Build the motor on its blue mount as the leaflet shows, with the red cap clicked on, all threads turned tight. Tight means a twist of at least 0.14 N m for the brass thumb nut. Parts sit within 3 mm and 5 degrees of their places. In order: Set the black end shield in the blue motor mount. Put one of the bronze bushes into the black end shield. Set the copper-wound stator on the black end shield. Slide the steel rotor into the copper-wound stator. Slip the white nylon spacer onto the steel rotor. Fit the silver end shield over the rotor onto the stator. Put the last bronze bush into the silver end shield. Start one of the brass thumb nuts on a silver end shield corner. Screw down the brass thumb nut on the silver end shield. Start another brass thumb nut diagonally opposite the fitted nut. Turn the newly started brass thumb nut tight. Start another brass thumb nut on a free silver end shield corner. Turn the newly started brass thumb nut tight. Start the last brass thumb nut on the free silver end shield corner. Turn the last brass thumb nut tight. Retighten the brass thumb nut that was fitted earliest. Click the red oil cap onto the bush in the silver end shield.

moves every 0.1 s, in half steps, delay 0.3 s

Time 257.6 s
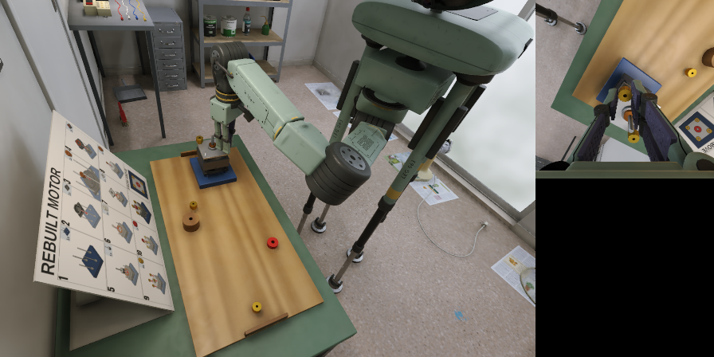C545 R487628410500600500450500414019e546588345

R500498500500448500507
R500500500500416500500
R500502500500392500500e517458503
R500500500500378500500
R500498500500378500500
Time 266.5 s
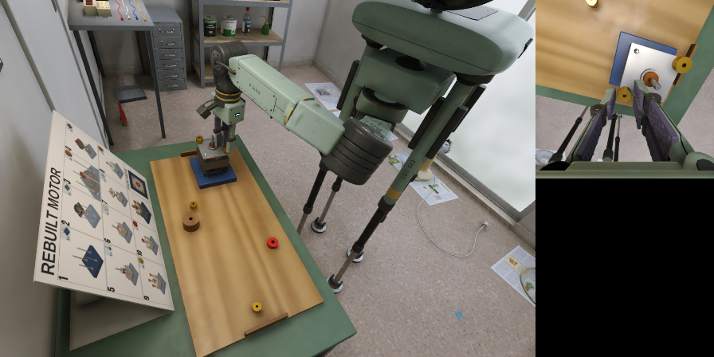C545 R487628410500600500428500569026e551574347

R500500500500474500500
hold
R500500500500500500500
R500500500500500500474
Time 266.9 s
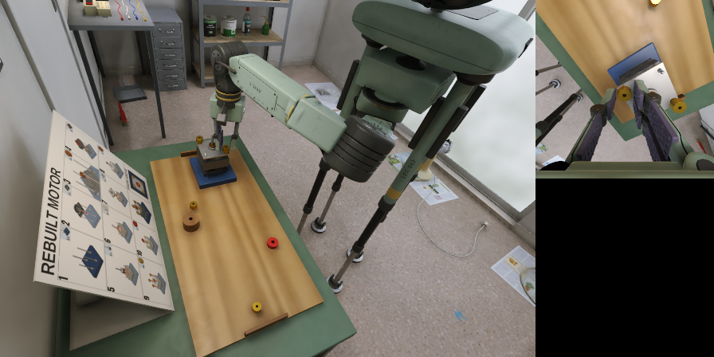C545 R487628410500600500400500508026e551573347

hold
hold
hold
hold
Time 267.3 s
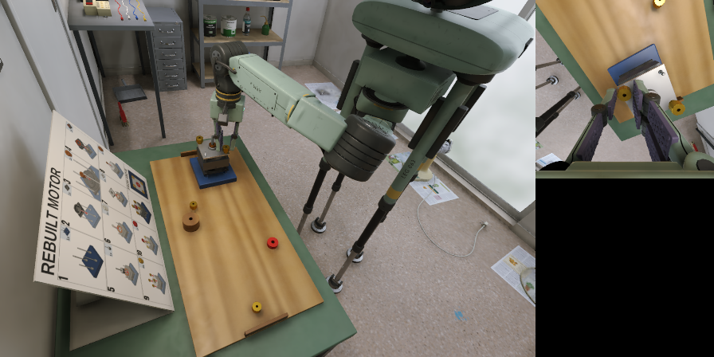C545 R487628410500600500400500505024e551573347

hold
R499500498500508500500
R499500498500548500500e491526494
R499500498500590500500
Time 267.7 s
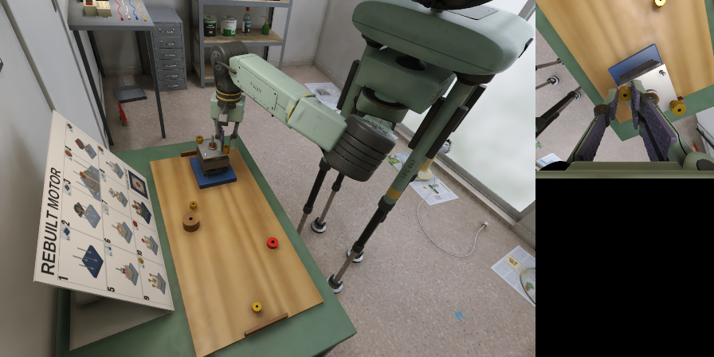C545 R487628410500600500400500506018e551573347

R499500498500614500500
R499500498500618500500
R497500499500618500500e491526497
R497500499500616500500e496508501
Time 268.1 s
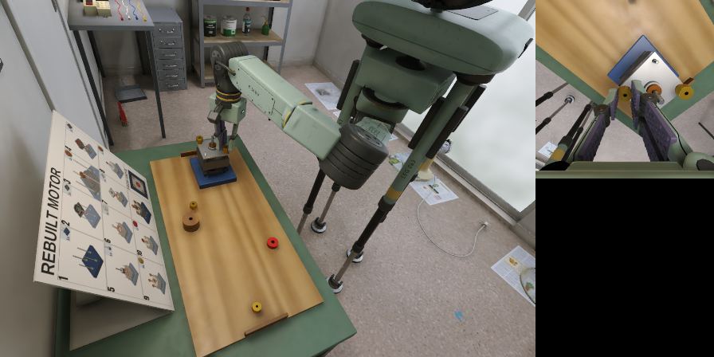C545 R487628410500600500412500547018e550577346

R497500499500618500500
R497500499501618502500e502500499
R497500499501618502500
R498498501500620500500e503492501
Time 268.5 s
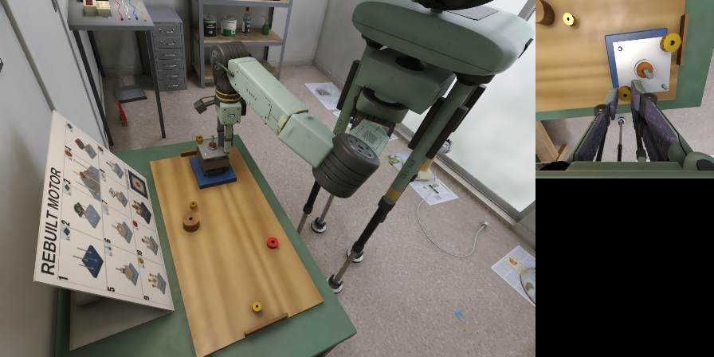C545 R487628410500600500479500598018e548582345

R498498501500618500500e500498500
R498498501500616500500e502498499
R498498501500618500500e500500500
R498498501500618500500e500500500
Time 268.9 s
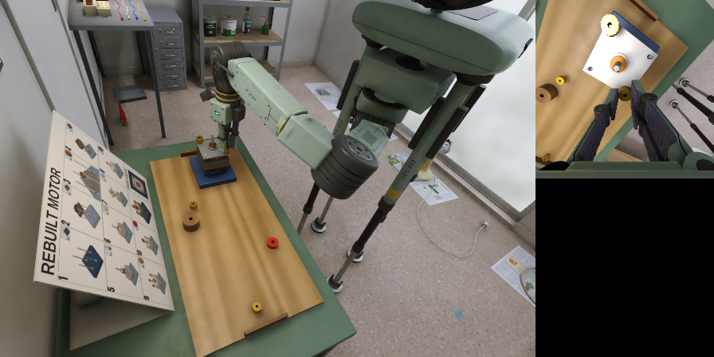C545 R487628410500600500561500579018e548583345

R498498501500620500500e502498499
R500498500500616500500
R500498500500600500500e502498499
R500498500500582500500e506486501
